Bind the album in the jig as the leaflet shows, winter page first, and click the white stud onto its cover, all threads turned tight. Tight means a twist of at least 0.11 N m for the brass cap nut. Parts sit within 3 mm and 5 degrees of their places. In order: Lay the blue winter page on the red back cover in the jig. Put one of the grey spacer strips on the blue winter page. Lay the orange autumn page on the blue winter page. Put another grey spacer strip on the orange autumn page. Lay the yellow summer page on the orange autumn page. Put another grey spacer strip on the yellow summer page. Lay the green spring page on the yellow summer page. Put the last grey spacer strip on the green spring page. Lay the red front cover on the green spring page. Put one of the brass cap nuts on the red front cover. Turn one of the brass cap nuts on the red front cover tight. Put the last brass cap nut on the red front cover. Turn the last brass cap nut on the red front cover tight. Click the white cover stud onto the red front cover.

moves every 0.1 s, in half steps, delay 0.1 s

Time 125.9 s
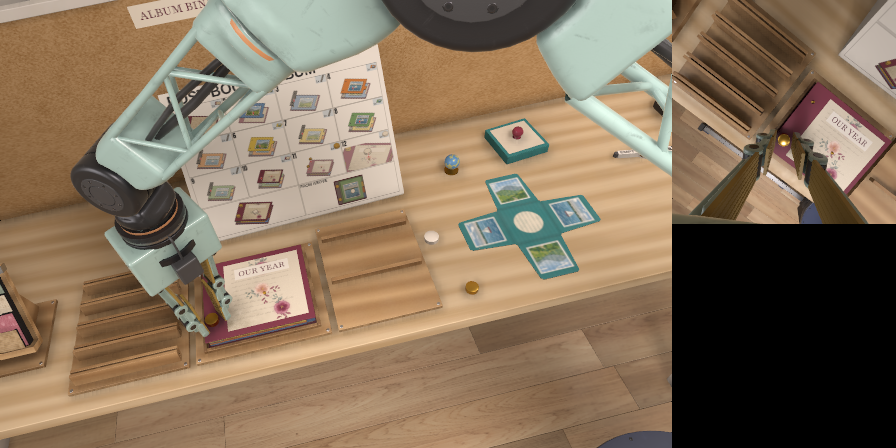C550 R432687359500600500570499571031e523535328

R500500500500416500500
R500500500500416500500
R500500500499416499500
R500500500499418499500
R500500500500418500500
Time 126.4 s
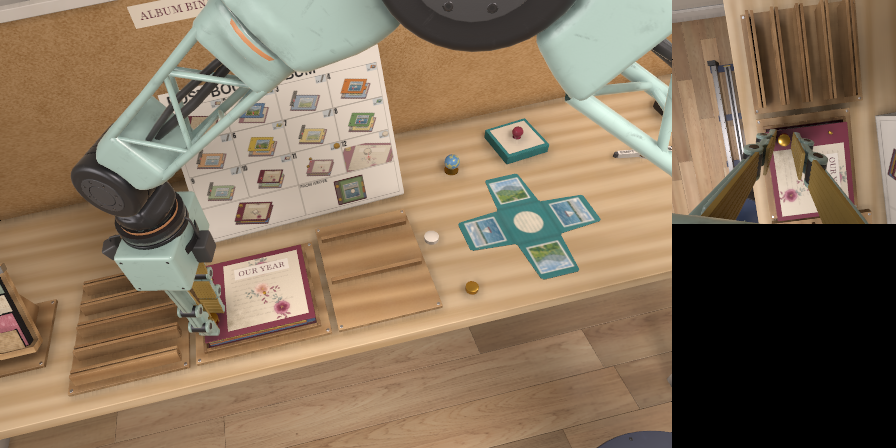C550 R432687359500600500500500600031e523535328

R500500500500416500500
R500498500500416500500
R500500500500416500500
R501500499500416500500
R500500500500416500500
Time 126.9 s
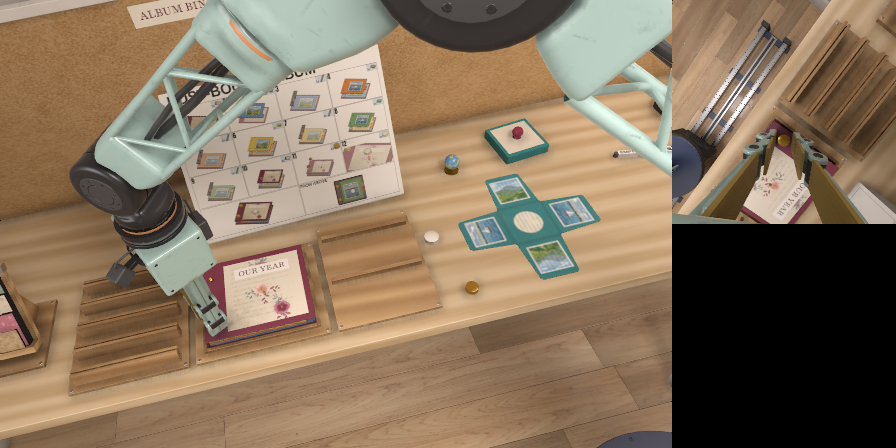C550 R432687359501600500430500572031e523535328

R499500501500416500500
R500500500500416500500
R500500500499416499500
R500500500499416499500
R500500500500416500500
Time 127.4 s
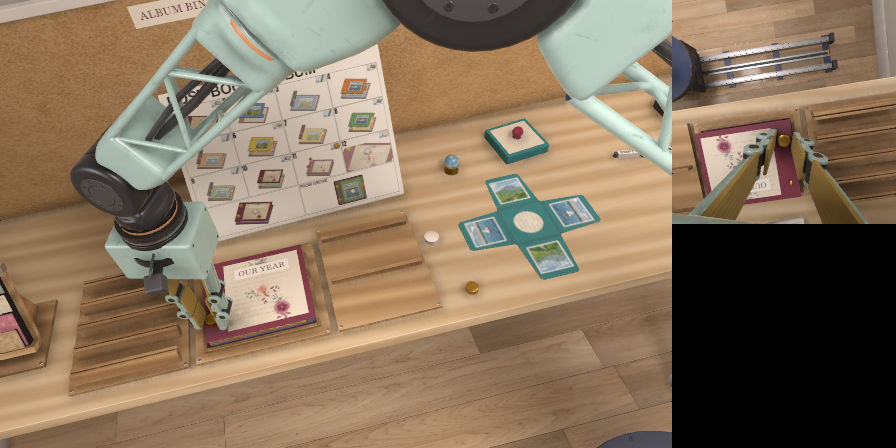C550 R432687359501600500400501502031e523535328

R501500499500422500469
R500500500500448500500
R499500501500482500500
R500500500500528500500
R500500500500566500500
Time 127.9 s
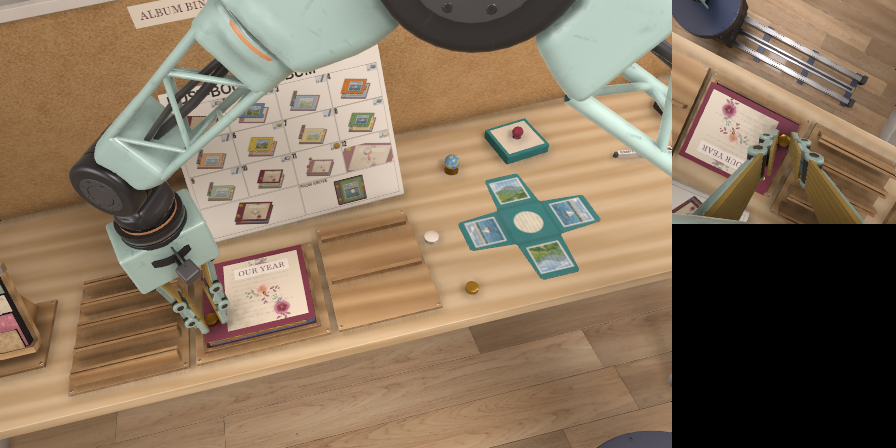C550 R432687359501600500413501450022e523535328

R500500500500584500500
R500500500501586501500
R500500500501584501500
R500500500500584500500
R500500500500584500500
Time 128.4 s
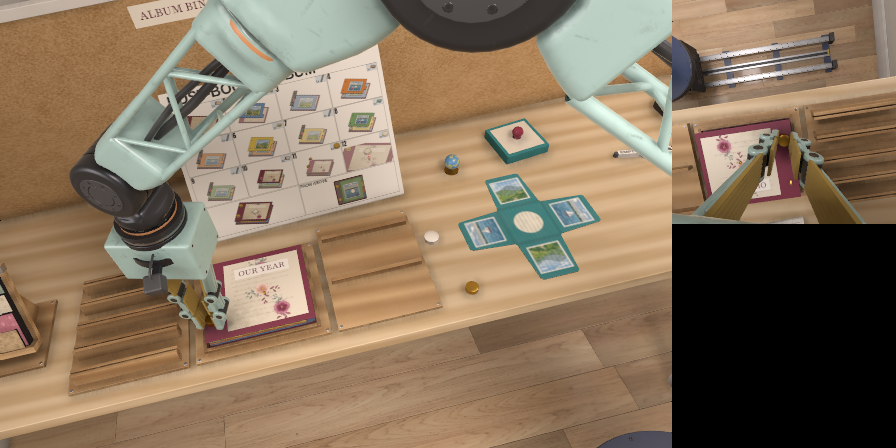C550 R432687359500600501402500518021e523534328

R501500501500586500500
R500500500500586500500
R500500500501586501500
R500500500501584501500
R500500500500584500500
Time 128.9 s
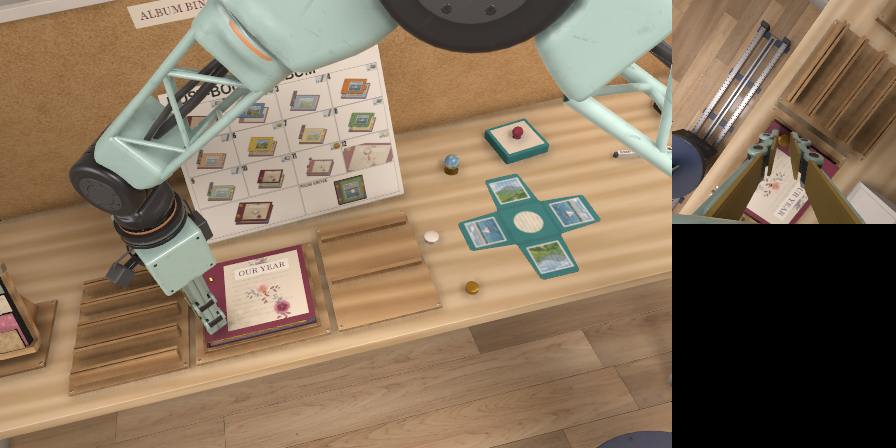C550 R432687359501600500443500582021e523535328

R500500500500586500500
R500500500500584500500
R500500500500584500500
R500500500501586501500
R500500500501586501500
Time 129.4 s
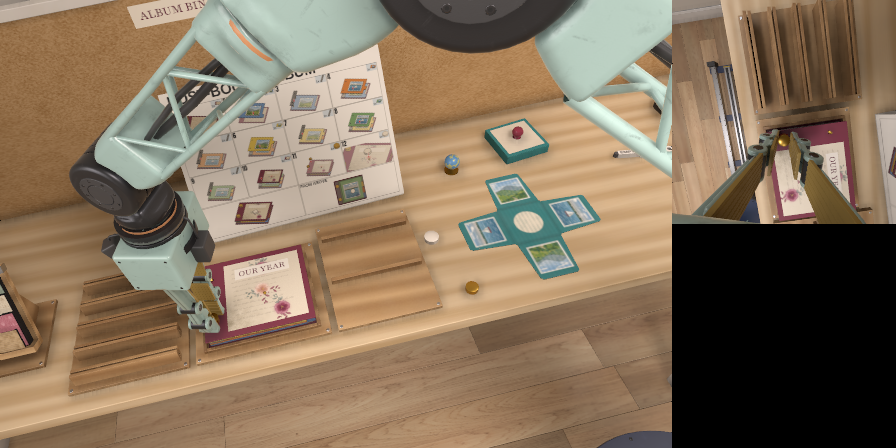C550 R432687359501600500517500598021e523535329

R500500500500584500500
R500500500500584500500
R500500500500584500500
R500500500501586501500
R500500500500586500500
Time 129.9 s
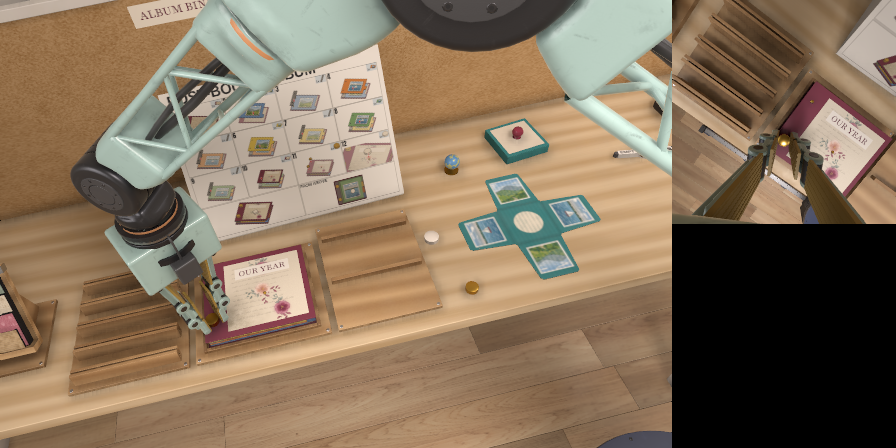C550 R432687359500600500582500557021e523535329

R500500500500586500500
R500500500500584500500
R500500500500584500500
R500500500500584500500
R500502500500586500500
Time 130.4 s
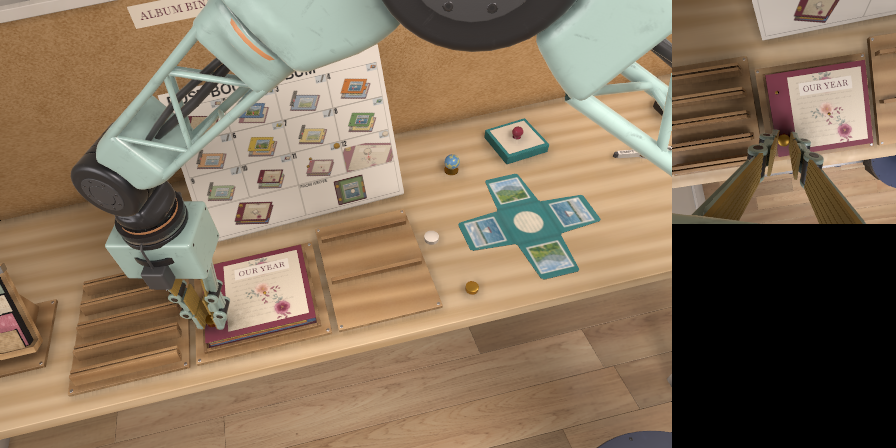C550 R432687359500600500598500482021e523535328

R499502499500586500500
R499502499500584500500
R500502500501584501500
R500502500501586501500
R500502500500586500500
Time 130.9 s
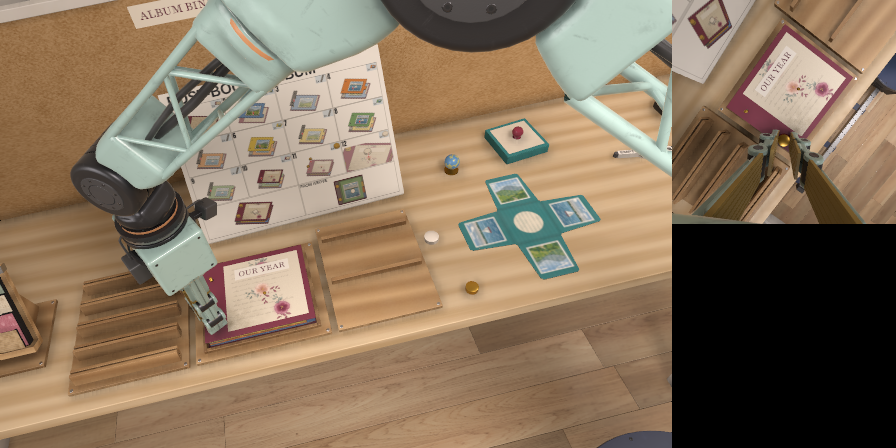C550 R432687359500600500557500418021e523535328

R500502500500584500500
R500502500500578500500
R500502500500550500500
R499502501500520500500
hold
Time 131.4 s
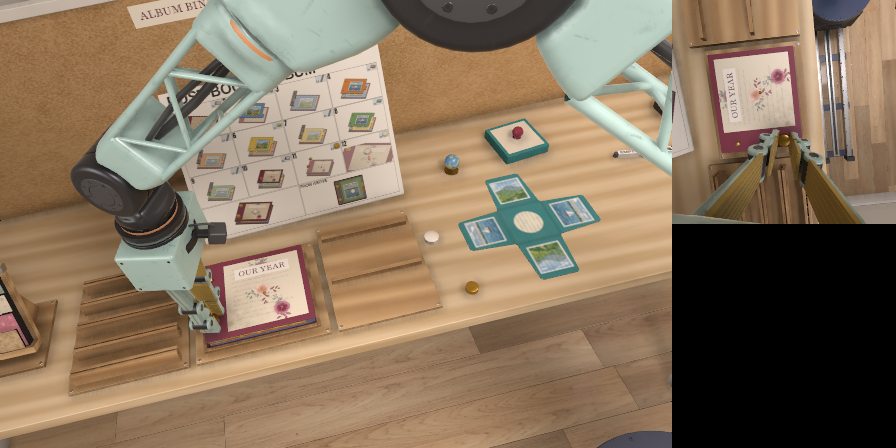C550 R432688359501600500492500400021e523535328

hold
R500500500500500500500
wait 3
R500500500500494500510
R500502500500486500500
R500500500500460500500
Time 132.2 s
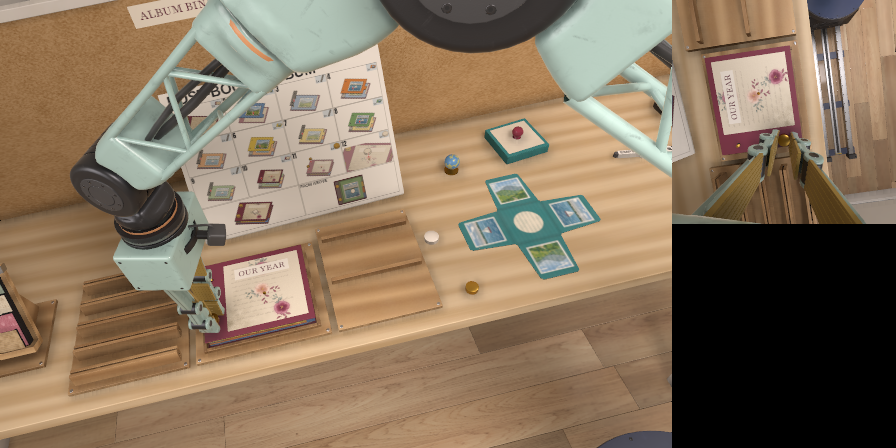C550 R432688359501600500492500400021e523535328

R500500500500432500500
R500500500500418500500
R500500500500416500500
R500500500500416500500
R500498500500416500500
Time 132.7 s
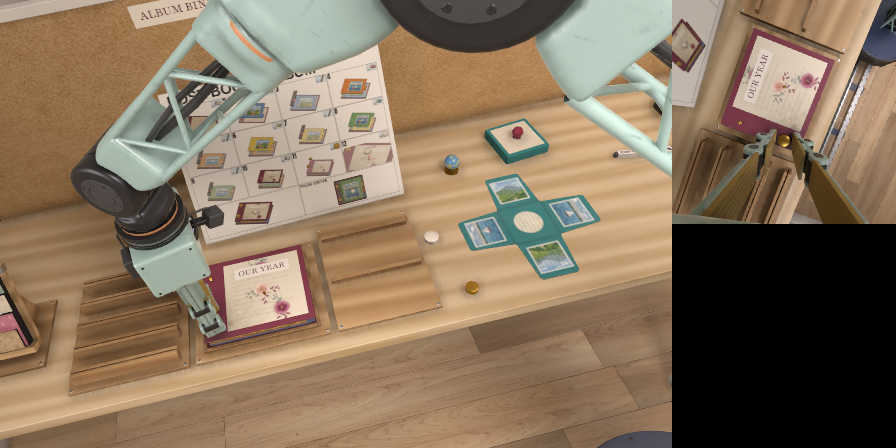C550 R432688359500600501547500412031e523535328

R500500500499416499500
R500500500499416499500
R499500501500416500500
R500500500500416500500
R500500500500416500500
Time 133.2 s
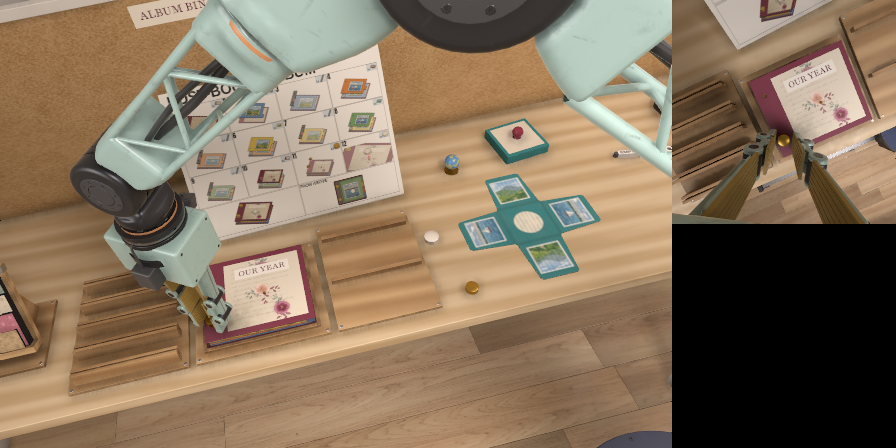C550 R432688359500600500596500471031e523535328

R500500500499416499500
R500500500499416499500
R500500500500416500500
R500500500500416500500
R500498500500416500500
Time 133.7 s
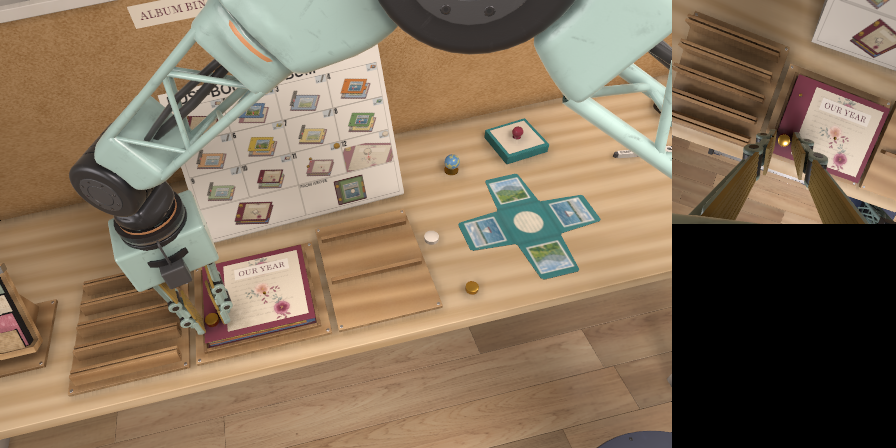C550 R432688359501600500589499546031e523535328

R500500500500416500500
R500500500500418500500
R500500500500416500500
R500500500499416499500
R500500500499416499500
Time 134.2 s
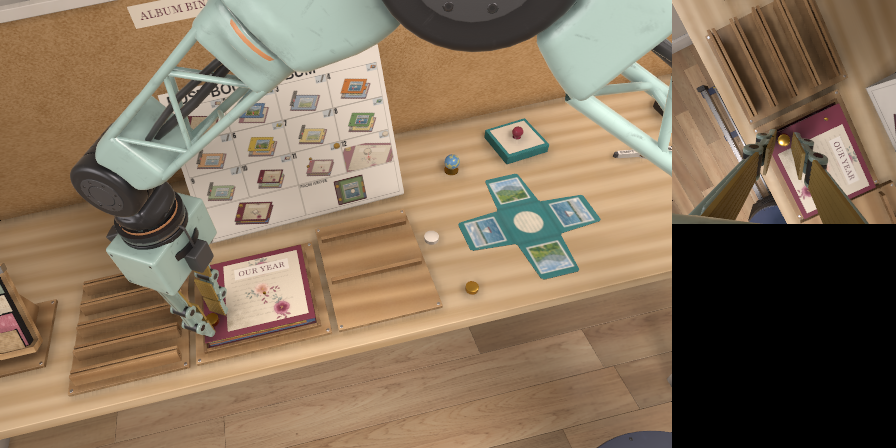C550 R432687359500600501531499595031e523534328

R500500500500416500500
R500500500500416500500
R500498500500416500500
R500500500500416500500
R501500499500418500500
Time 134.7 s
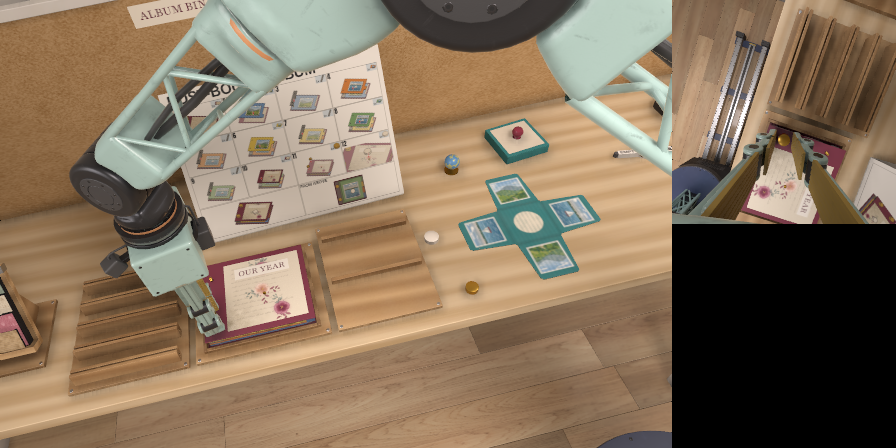C550 R432687359501600500456500590031e523535328

R500500500500418500500
R499500501499416499500
R500500500499416499500
R500500500500416500500
R501500499500416500500
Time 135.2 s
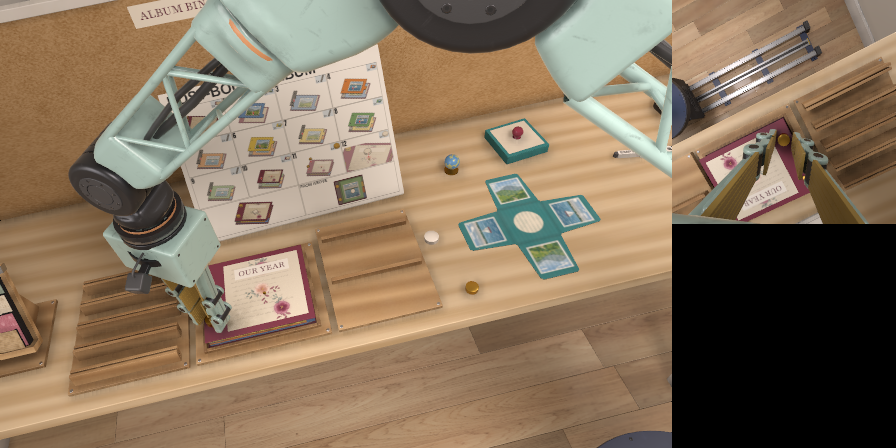C550 R432687359501600500406501533031e523535328

R500500500500416500500
R500500500500416500500
R500500500500422500469
R500500500500446500500
R499500501500480500500
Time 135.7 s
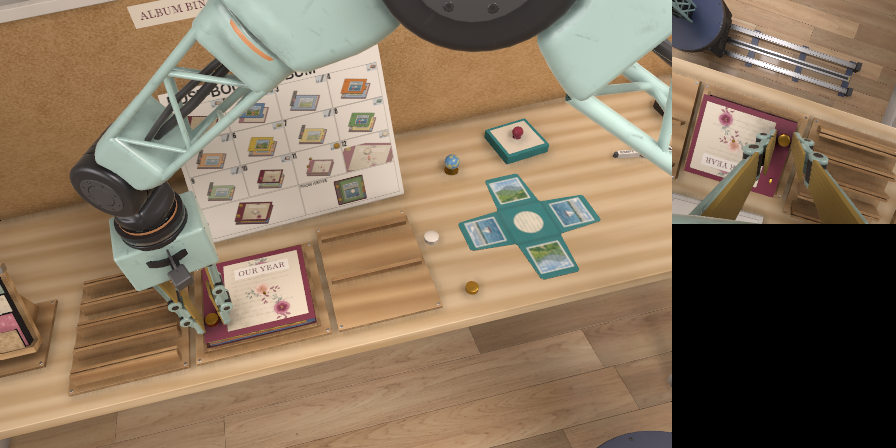C550 R432687359500600501409501459031e523534328

R500500500500526500500
R500500500500564500500
R500500500500582500500
R501500501500584500500
R501500501500584500500
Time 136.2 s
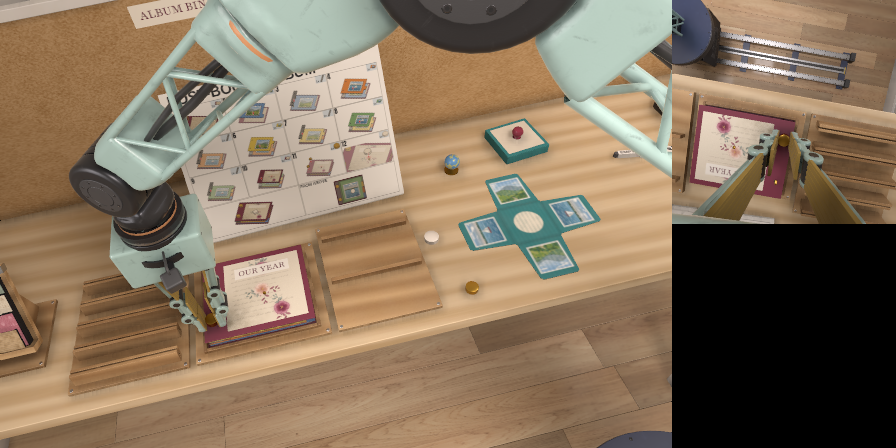C550 R432687359501600501401501485021e523535328

R500500500500582500500
R500500500501582501500
R500500500501582501500
R500500500501582501500
R500500500500582500500
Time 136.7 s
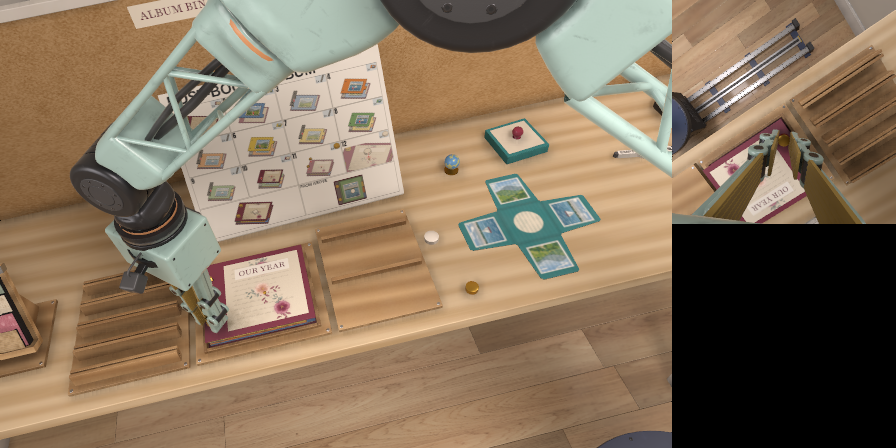C550 R432687359500600500418500558021e523535328

R500500500500582500500
R500500500500582500500
R500500500500582500500
R500500500501582501500
R500500500503582500500
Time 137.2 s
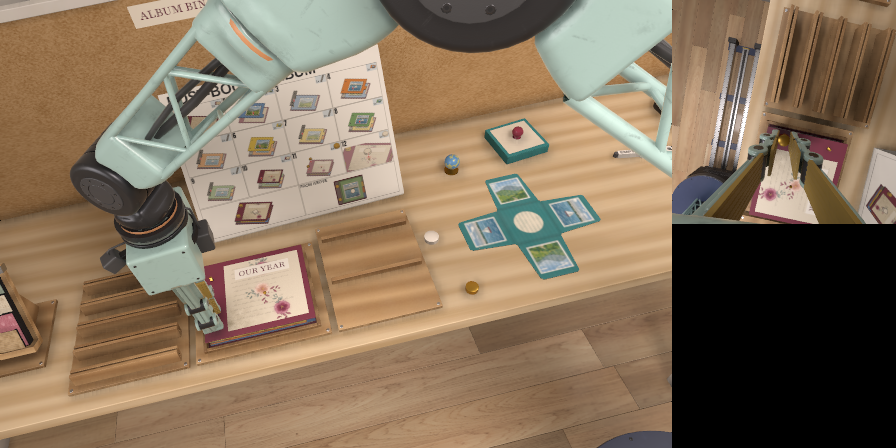C550 R432687359501600500481500598021e523535329

R500500500501582499500
R500500500500582500500
R500500500500582500500
R500500500501582501500
R500500500501584501500
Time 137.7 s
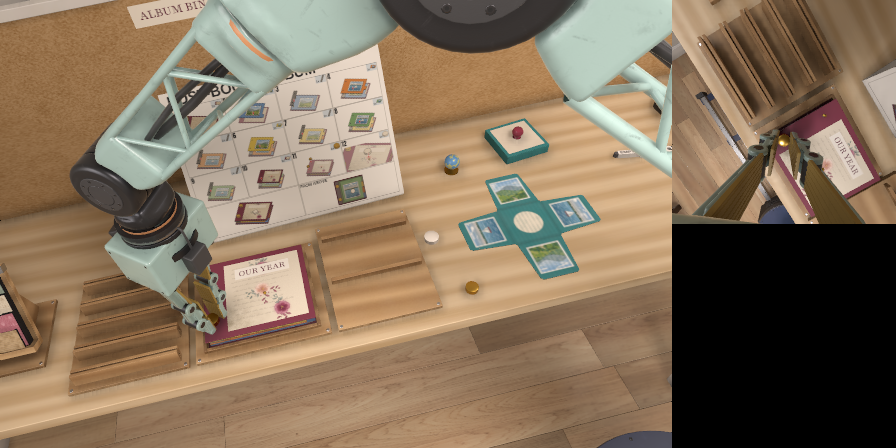C550 R432687359501600500553499585021e523535329

R500500500501584501500
R500500500500582500500
R500500500500582500500
R500500500500582500500
R500500500500584500500
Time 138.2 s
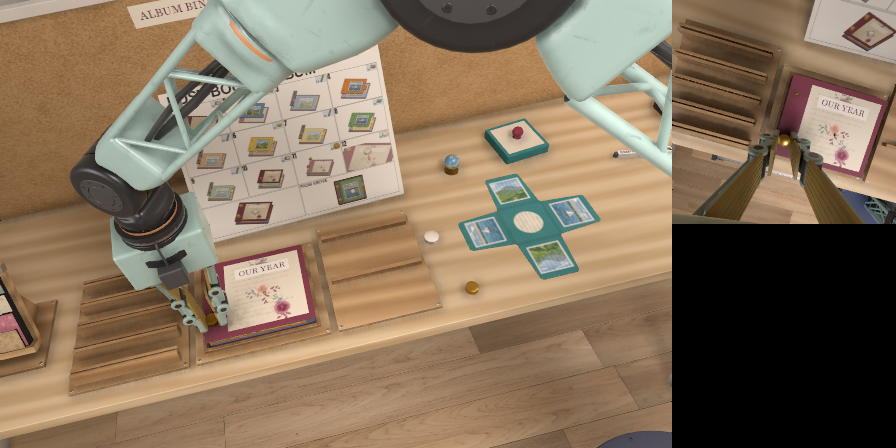C550 R432687359501600501597499525021e523535328

R500500500500584500500
R500500500501582501500
R500500500501582501500
R500500500501584501500
R500500500500580500500
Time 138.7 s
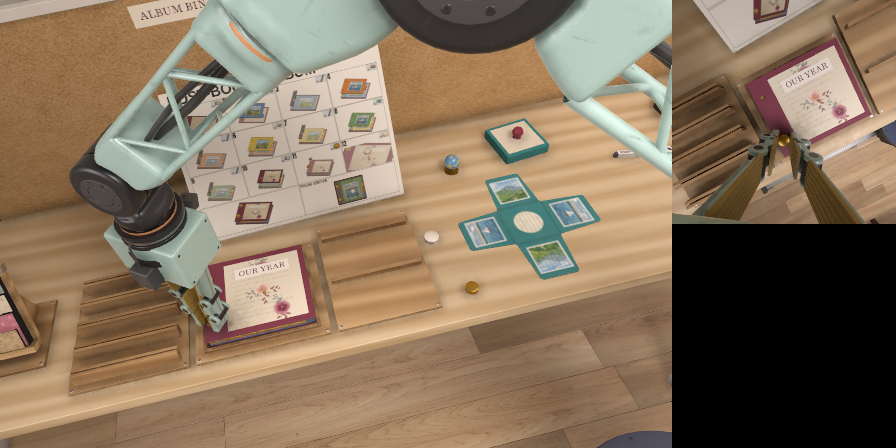C550 R432688359501600501588500452021e523535328

R500500500500550500500
R500500500500520500500
hold
hold
R500500500500502500516
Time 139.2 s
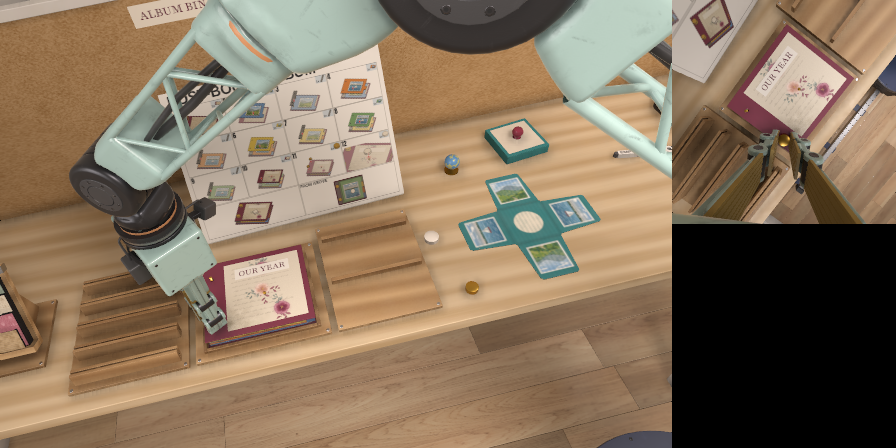C550 R432688359501600500564500423021e523535328

hold
hold
hold
hold
hold
R503490500
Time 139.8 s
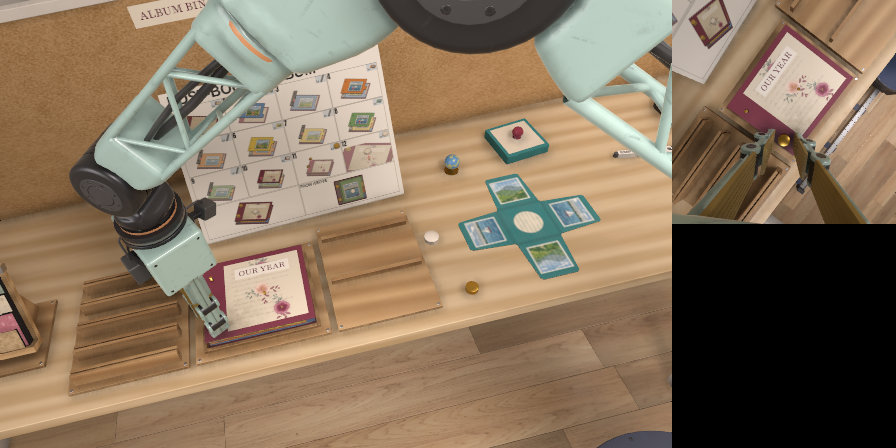C550 R432688359501600500563500423037e523535328

R508480500500496500500
R530470503500484500503
R553468506500470500500
R584474511500452500500
R607486512499440499500
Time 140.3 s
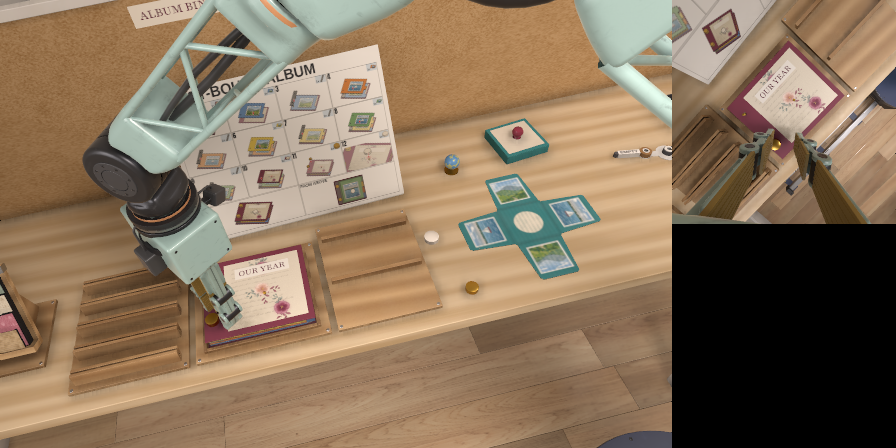C550 R440682360500600501575501433040e528528328

R621494516499436499500
R622496514499434499500
R622498514499434496500
R622500514500434494500
R621502516500436494500
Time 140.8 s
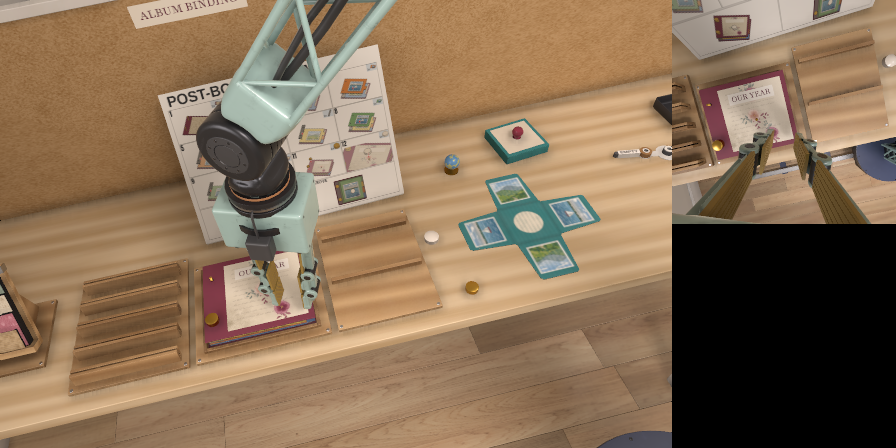C550 R471680363498600501599502487040e545511330

R624504516499436496500
R622508517499436496500
R622510514500438494500
R622510514500438494500
R621512516500438494500
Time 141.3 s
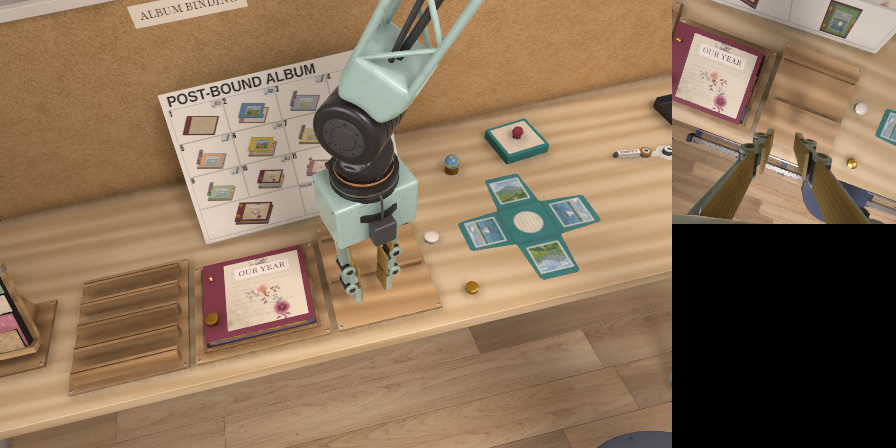C550 R503682366498600500590502545040e561500334

R622514517500440494500
R621516516500442494500
R617516514502444496500
R608516513502450496500
R582514510500462494500
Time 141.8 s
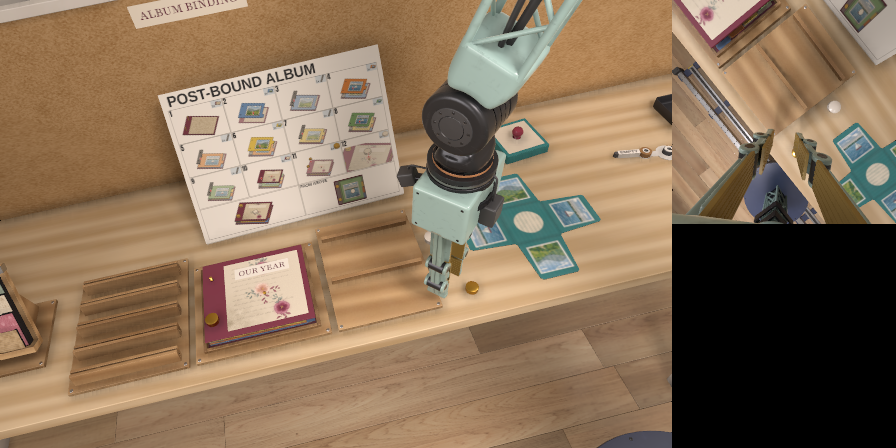C550 R535686370497600500554501584040e574494340

R553510506500476494500
R524506503500488494500
R507502502
hold
hold
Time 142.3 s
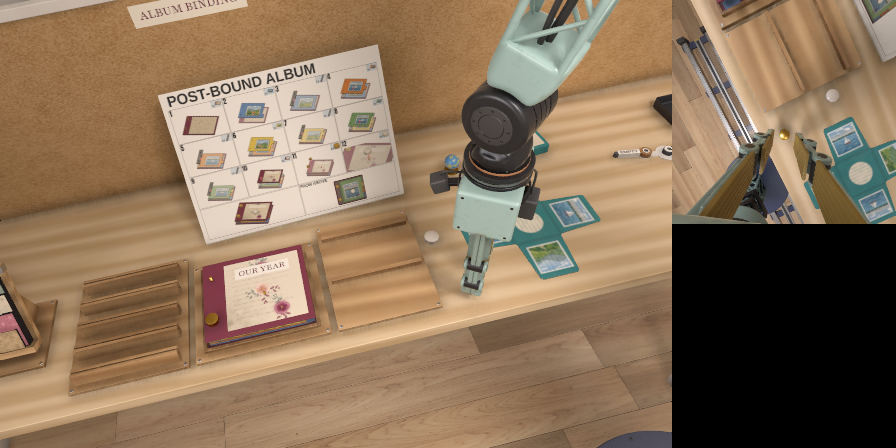C550 R545688371499600500539500592040e579493344

R500508503
R498518504
R498530504
R498534504
R500530503
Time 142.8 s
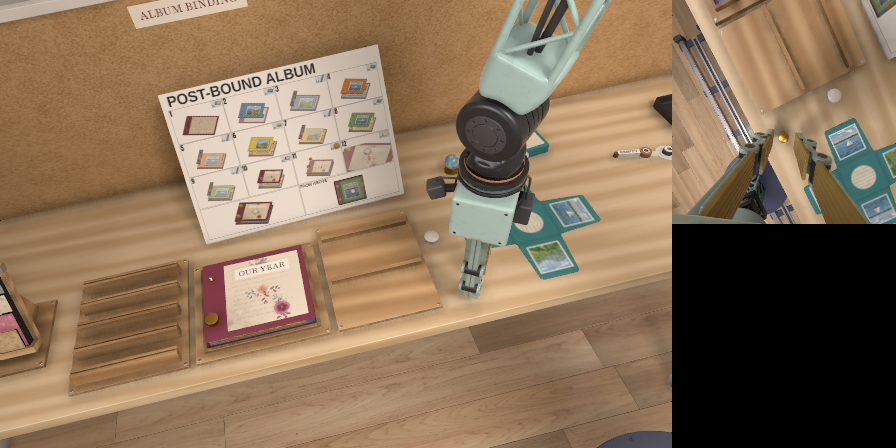C550 R544692372500600500540500592040e576496346

R500518503
R500506500500498500500
R500502500
hold
hold
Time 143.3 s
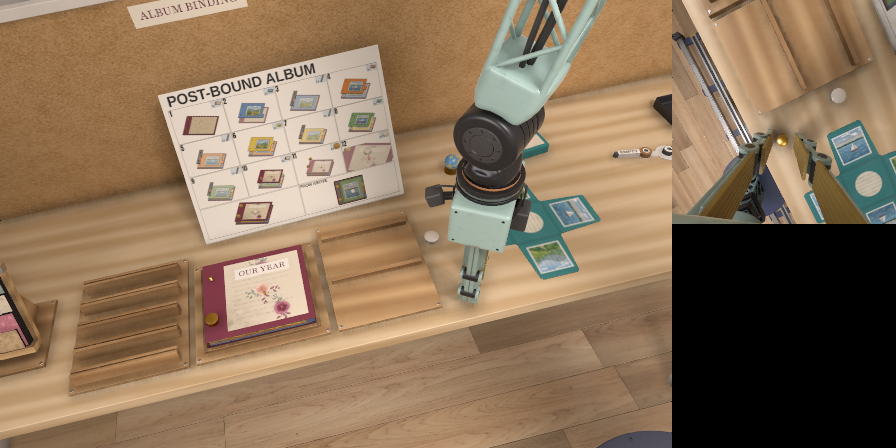C550 R544696372500600500539500592040e573499349

R500500500500500500460
hold
hold
hold
hold
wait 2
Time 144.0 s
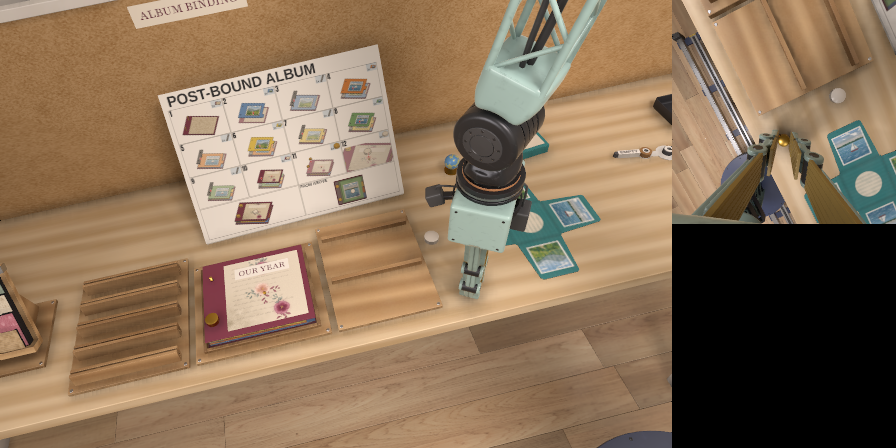C550 R544695372500600500539500592022e573499349

hold
R500490500
R494480500500498500500
R477468502500484500500
R454464503500466500500
R426466504499444499500
R403476506500428500500
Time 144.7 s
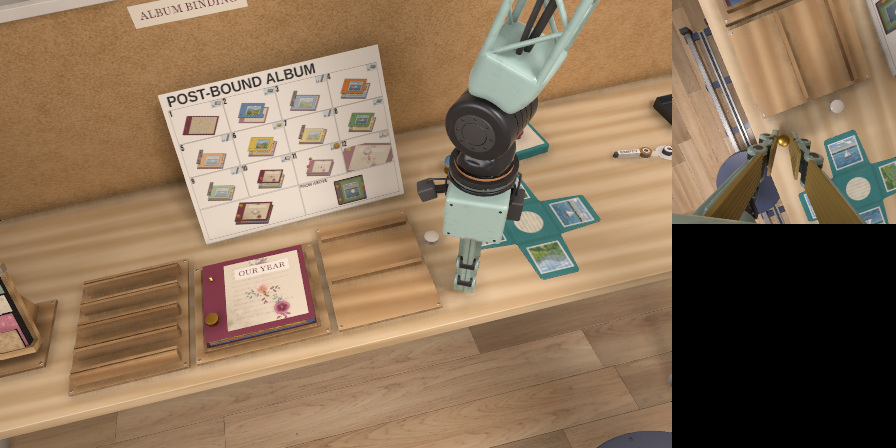C550 R540690372500600500528500596022e575496345

R389484508500418500500
R385486506500416503500
R383488507500416506500
R385490506500418506500
R385490506500418506500
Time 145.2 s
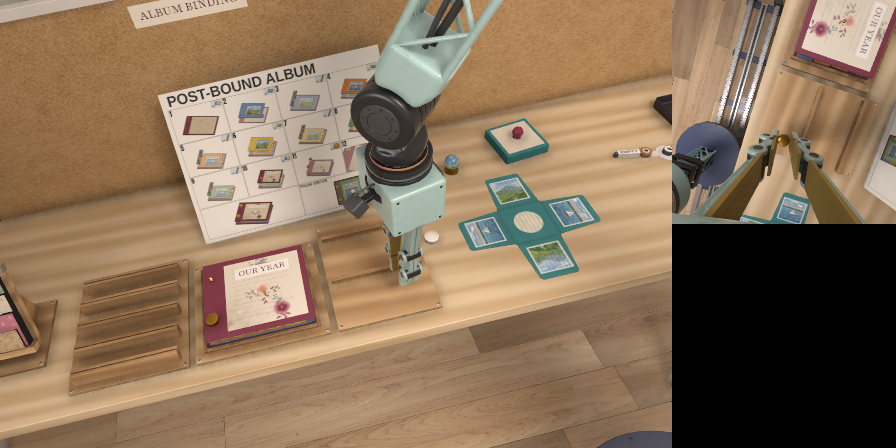C550 R512684374502600500457501590022e564500341

R383492507500418506500
R385494509501418504500
R385496509501418504500
R385496506501420504500
R383498507498420504500
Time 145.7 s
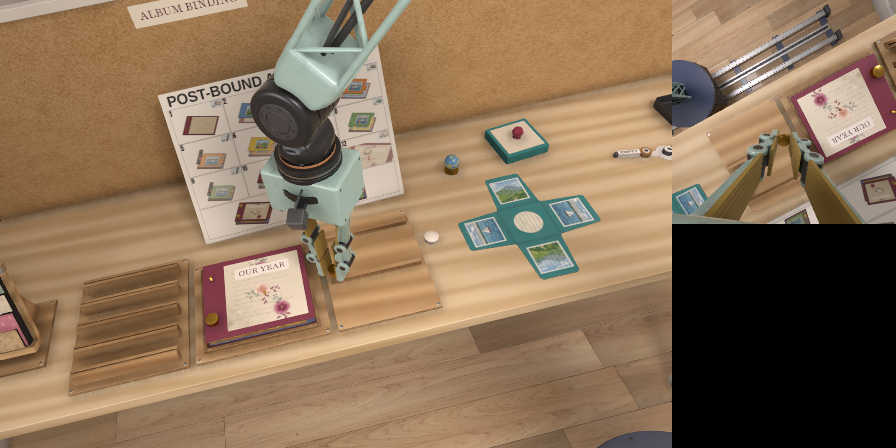C550 R482682377502600500407502536022e550510339

R385500506500420506500
R385502509500420506500
R385504509500422506500
R385506509501422504500
R389508508501426504500
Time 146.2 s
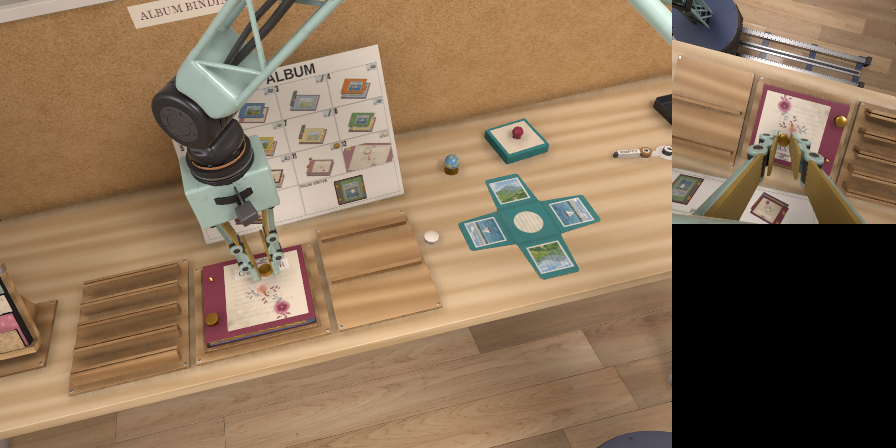C550 R452681379502600500407502464022e535525340

R399506507501432507500
R422508505501446507500
R450506504501464507500
R476504503501484504500
hold
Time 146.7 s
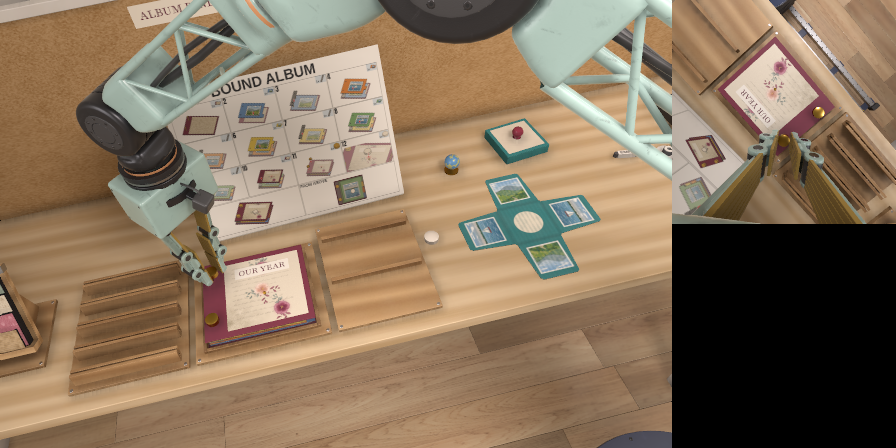C550 R429683380501600500440501420022e523541340

R499500501500500503500
hold
hold
R500504500
R501506501
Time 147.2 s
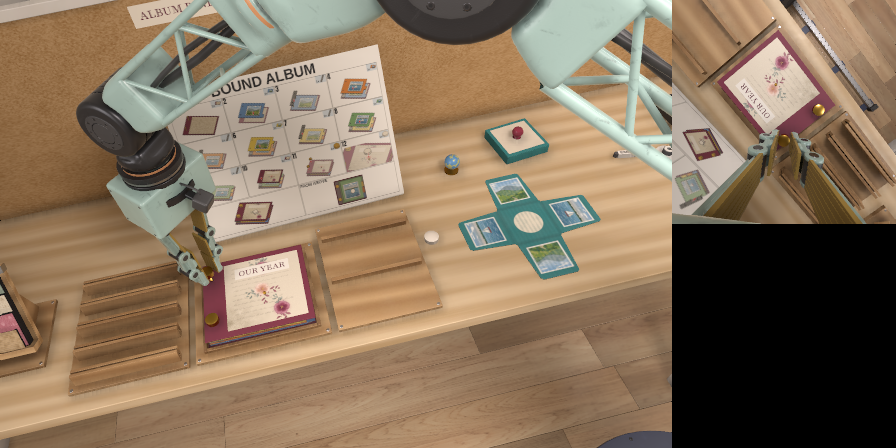C550 R428683381499600500441500419022e523540340

R501510501
R500512500
R500512500
R500510500501500499500
R500508500
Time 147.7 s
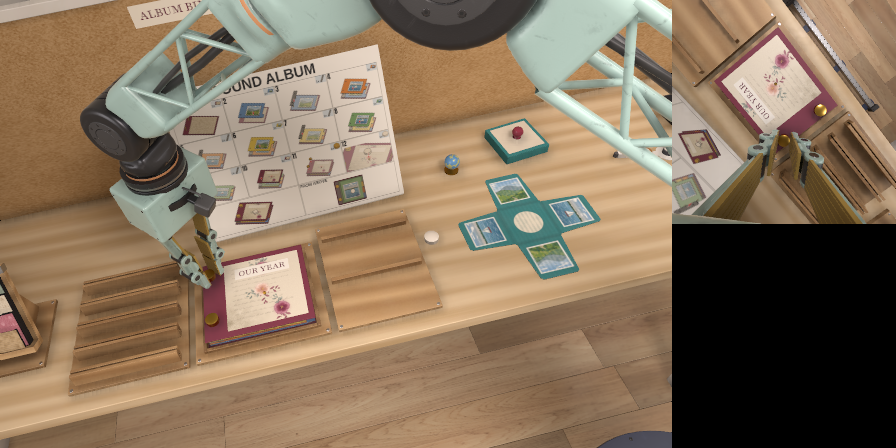C550 R428686381499600500441500419022e522542341

R500506500
hold
R500504500
hold
hold
R500504500500534500500
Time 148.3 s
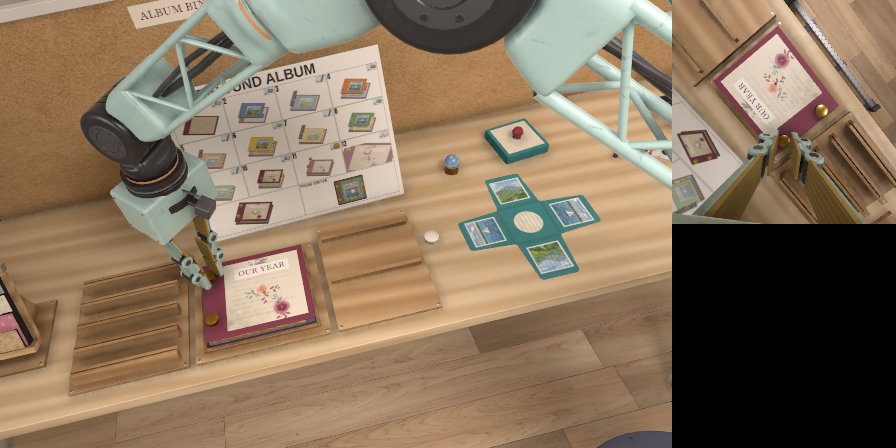C550 R428686381500600501441500419022e522542341

R500504500500568500500
R500504500500584500500
R500504500500584500500
R500504500500584500500
R500504500500584500500
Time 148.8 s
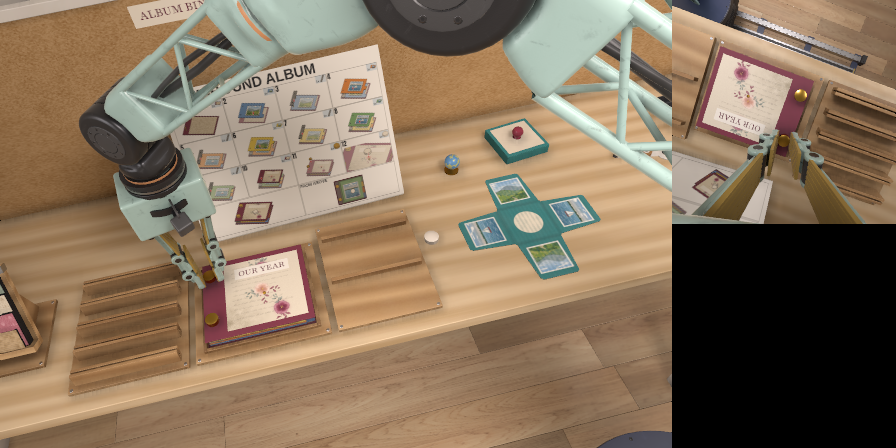C550 R428686381500600501405500468022e522543340

R500504500500584500500
R500504500499584501500
R501504501499584501500
R501504501500584500500
R501504501500584500500
